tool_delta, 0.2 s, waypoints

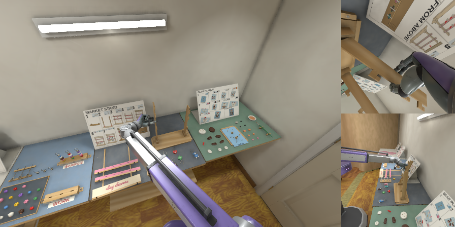R -118 688 683, 94 6 33, -33 33 88, 31, tips 15 19 122, 24 65 123, 6 65 123, -8 28 65, -17 31 56. Base. Camera 877, 0 67 74, 100 0 0

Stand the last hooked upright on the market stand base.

R503485495501498511485t502524493i498488497m500489495r500500498l500500502
